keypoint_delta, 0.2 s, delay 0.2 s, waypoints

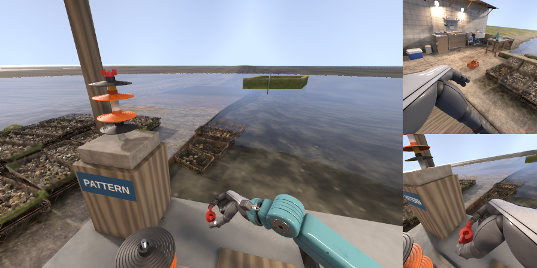R 33 433 383, -76 65 0, 0 0 100, 33, tips 15 14 124, 15 79 125, 7 44 68. L -498 190 112, -54 70 46, 65 0 76, 96, tips 15 12 123, 21 -106 124, 4 -106 125. Base. Head -16 23. Camera 739, 0 39 92, 100 0 0

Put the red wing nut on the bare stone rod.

R462484489506500494497500464t500504500i500496499m500500501 L500499500500501500500501500 B500500500 E501500
